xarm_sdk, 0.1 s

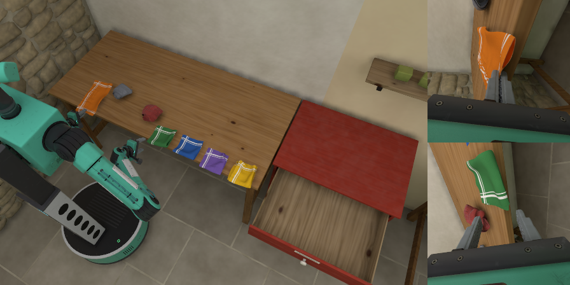R 376 -252 874, 78 0 -62, -62 0 -78, 59. L 443 263 807, 95 10 -30, -30 -5 -95, 2. Base. Camera -219 -1088 2385, 45 27 -85, 46 -88 -4
right.set_servo_cartesian([375.7, -251.5, 873.5, -128.3, 0.1, -89.8])
right.set_gripper_position(456)
left.set_servo_cartesian([443.1, 262.6, 807.2, -107.4, -1.0, -83.4])
left.set_gripper_position(17)
base.move(0.0, 0.0, 0.0)

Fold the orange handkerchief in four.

right.set_servo_cartesian([375.7, -251.4, 873.7, -128.3, 0.1, -89.8])
left.set_servo_cartesian([439.1, 262.7, 809.7, -108.9, -0.8, -84.9])
left.set_gripper_position(3)
